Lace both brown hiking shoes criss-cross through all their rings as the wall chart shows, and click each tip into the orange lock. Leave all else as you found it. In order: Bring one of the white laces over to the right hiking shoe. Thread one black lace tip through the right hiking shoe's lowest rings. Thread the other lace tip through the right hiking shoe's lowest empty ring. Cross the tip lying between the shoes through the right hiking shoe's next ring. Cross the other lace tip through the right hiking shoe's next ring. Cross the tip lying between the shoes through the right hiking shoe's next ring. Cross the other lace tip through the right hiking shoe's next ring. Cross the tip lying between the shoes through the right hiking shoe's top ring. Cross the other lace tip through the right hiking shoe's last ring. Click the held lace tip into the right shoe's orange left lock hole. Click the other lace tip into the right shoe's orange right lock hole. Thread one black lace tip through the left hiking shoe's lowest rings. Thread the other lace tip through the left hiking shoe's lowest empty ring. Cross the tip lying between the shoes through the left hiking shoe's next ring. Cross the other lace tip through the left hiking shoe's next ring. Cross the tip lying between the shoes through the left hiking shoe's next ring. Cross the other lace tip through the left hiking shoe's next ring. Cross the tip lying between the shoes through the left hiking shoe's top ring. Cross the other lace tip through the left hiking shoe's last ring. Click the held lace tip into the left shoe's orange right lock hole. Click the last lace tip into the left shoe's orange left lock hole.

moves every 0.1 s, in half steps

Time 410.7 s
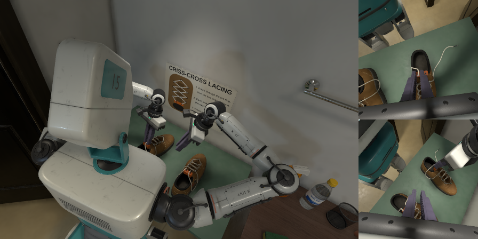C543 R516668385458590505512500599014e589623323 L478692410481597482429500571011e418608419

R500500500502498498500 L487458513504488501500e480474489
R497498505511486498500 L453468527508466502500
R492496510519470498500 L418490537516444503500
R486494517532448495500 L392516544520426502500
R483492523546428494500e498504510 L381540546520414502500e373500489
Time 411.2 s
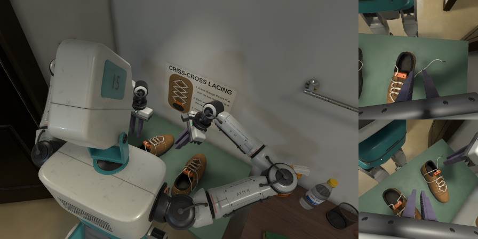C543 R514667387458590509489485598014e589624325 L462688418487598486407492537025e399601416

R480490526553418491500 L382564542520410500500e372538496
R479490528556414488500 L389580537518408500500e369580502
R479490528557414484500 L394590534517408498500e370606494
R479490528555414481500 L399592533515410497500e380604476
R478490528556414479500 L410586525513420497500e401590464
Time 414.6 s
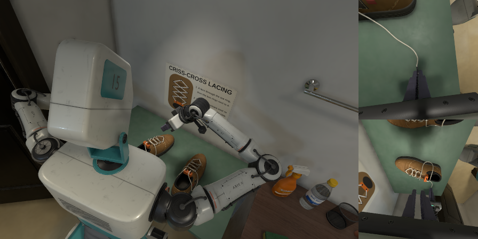C543 R498661409453580537437499422019e585632339 L421724431500600500441500419003e353634407

R437506582512466519500 L530400503492494488500
R439508581514468519500 L544390504489492483500e503468497
R451506567513474515500 L556388504488492479500e506466499
R471502541508486510500 L563386503489490477500e515468505
R486500515505496505500 L567388504486490479500
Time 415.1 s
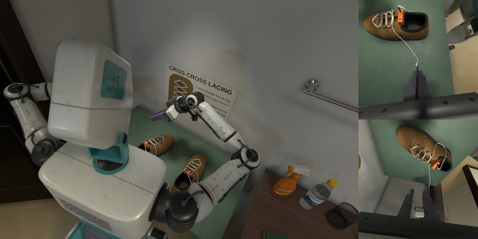C543 R484663427434569529459499409026e576641354 L434694432517598493448503415003e353626406

R495500505 L577400505486490479500
R495504503 L589416505486490479500
R484508509 L603434508486490479500
R471514512 L610450510488490479500
R462518516 L592466508490492481500
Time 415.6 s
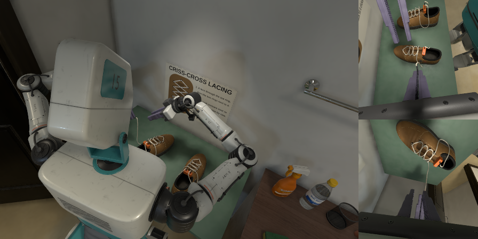C543 R481664429433568530459500409026e574642357 L456673433535592483456501410003e367619414

R459518518 L567478504493494486500
R466514515 L534488503
R479510510500500500474 L512496503
hold
R498502502
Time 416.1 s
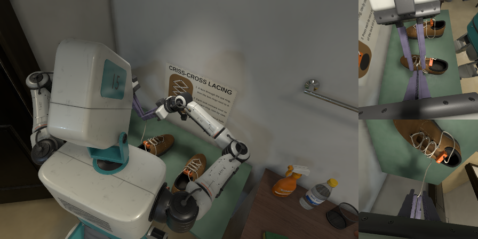C543 R473668432433568530459500409025e570643362 L469669434543588481459500409003e372619417

R500500500e502494498
L500500500e498496498
Le499490496
hold
hold
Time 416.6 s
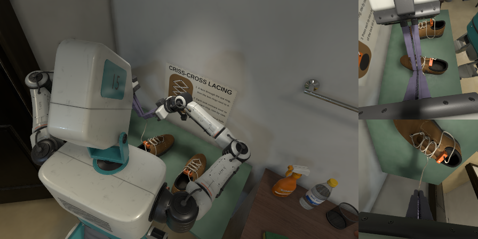C543 R473668432433568530459500409004e570642361 L469669434543588481459500409003e372617416

hold
hold
hold
hold
hold
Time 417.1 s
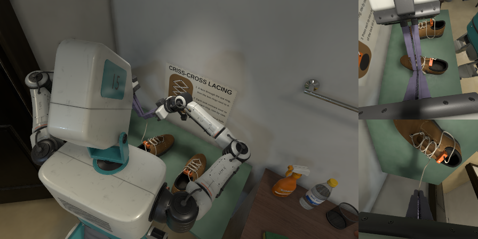C543 R473668432433568530459500409004e570642361 L469669434543588481459500409003e372617416

hold
hold
hold
hold
L500500500500500500510
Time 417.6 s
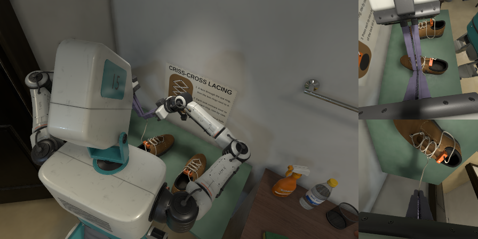C543 R473668432433568530459500409004e570642361 L469669434543588481459500409003e372617416

hold
hold
hold
hold
hold
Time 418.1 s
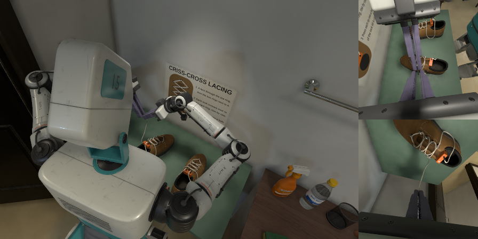C543 R473668432433568530459500409004e570642361 L469669434543588481459500409013e372617416

hold
L495500503
L487498505
R500502498492504500500 L474496515500502500500
R502504492482512500500 L463496527500506500500
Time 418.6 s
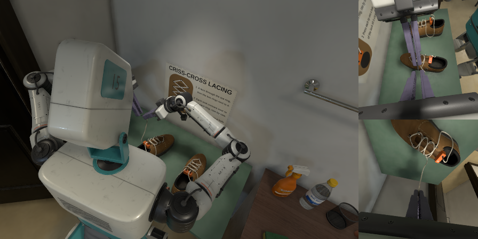C543 R473668432434569529457496410004e570642362 L465668437542588480458500409013e370618416

R502510482464528498500 L449498544502514502500
R504516474444544496500 L441500557503522505500
R504520470432558493500 L441500557503524507500
R503522466430566491500 L448502552503522507500
R503520466431570487500 L466500534503514505500
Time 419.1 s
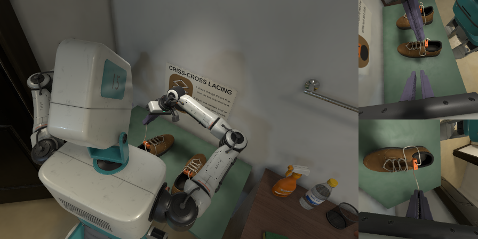C543 R474673425447583516424461448004e564632365 L451668450535590475442500418013e372620417

R503520468434572484500 L484500517502508502500
R501520469437574480500
R500520471442578477500
R502522474447580472500e442458520
R501524476452578469500
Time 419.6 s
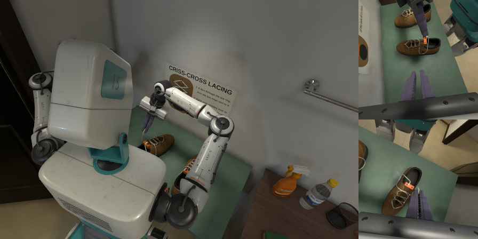C543 R474679416471595492412477543003e551621371 L449668452533591474439500420013e373620418

R500528480461566471500
R501536486473550476500
R500542492485530486500
R499546496493512494500
R500536498
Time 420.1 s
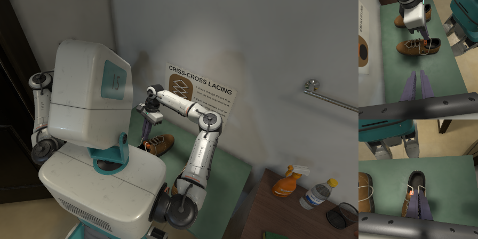C543 R474690413482596481430501571003e542620375 L449668452533591474439500420013e373620418

R500522500
R500512500
R500504500
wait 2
R498500500
R494502501
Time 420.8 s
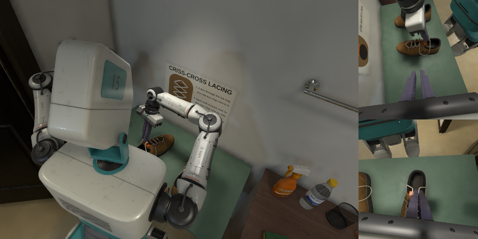C543 R474692413481596481429500571003e542622375 L449668452533591474439500420013e373620418

R494506501
R496510501
R500510500
R500510500
R500514500
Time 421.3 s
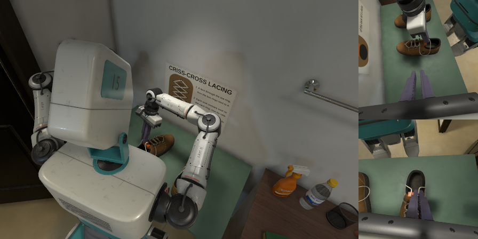C543 R473694413481596481429500571004e541623376 L449668452533591474439500420013e373620418

R500516500
R500518500
R500522500
R500518500
hold
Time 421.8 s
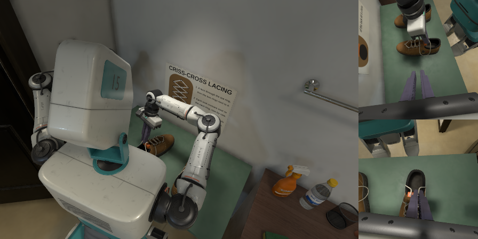C543 R473696413481596481430500571004e541624376 L449668452533591474439500420013e373620418

hold
R500508500
R500502500
R500498500 L500500502
R500492500
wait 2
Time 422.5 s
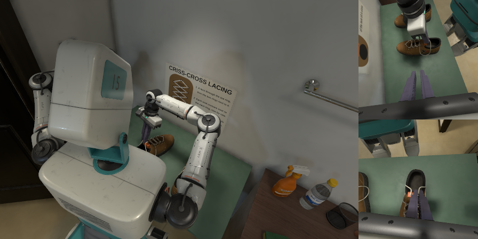C543 R473695413482596481429500571004e541623376 L449668452533591474440500420013e373620418

hold
hold
hold
R500496500
R500494500
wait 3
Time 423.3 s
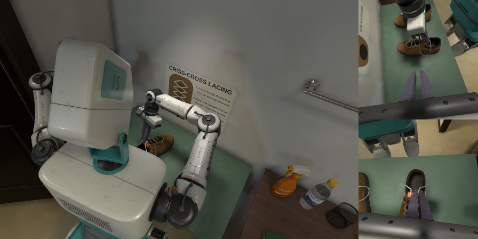C543 R473694413481596481429500571004e541623376 L449668452533591474439500420013e373620418

R500502498
R500504498500500500510
R502504500500500500508
hold
hold
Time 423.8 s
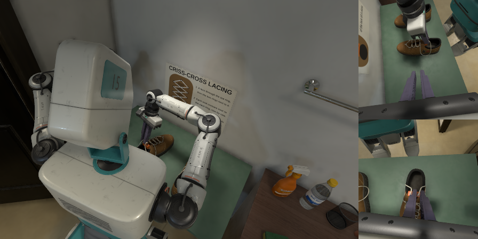C543 R473695413481596481429500571012e542623376 L449668452533591474439500420013e373620418

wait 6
R500502500
hold
hold
hold
R500492500 L499500487506506501540
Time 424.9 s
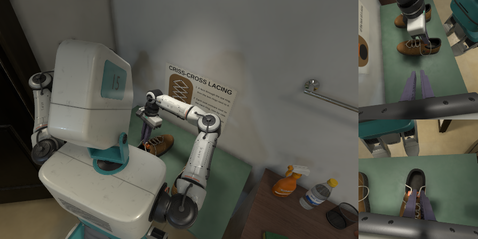C543 R473695413481596481429500571012e542624376 L449668452533591474439500420013e373620418

R503480503500500500540 L496498472512516503540
R510464502502500500540 L490494451521530507540
R519454498502498498540 L488492432528544510540
R540454484505494497540 L487492419530550515540
R562458469507488497533 L485494417527554518538e491470484
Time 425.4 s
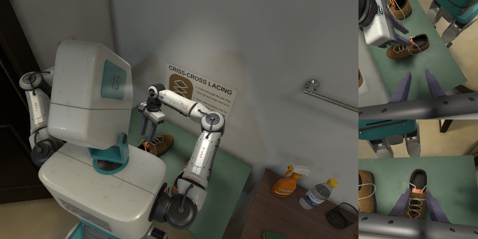C543 R478686412483597483428499569052e546618373 L446667437520597486417509444053e367617414

R579464458509486496500 L485492419524554520500e501470488
R588468452510484494500 L487492421520552519500e508474493
R589470450508482493500 L489496438515540516500
R589470450508482493500 L492496459510528512500
R589470450508484493500 L496498479503514507500
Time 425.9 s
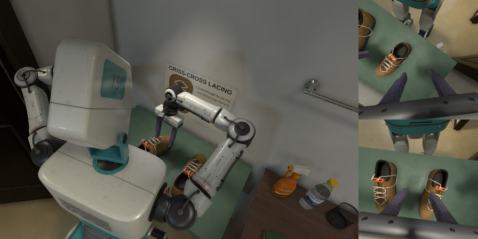C543 R502677399489599490418497557070e566612357 L443665419501600501401501484070e369611412

R589470450508484493500
R591470450508482492500
R591470450508482492500
R586470451506484493500e544500420
R580472454504486493500
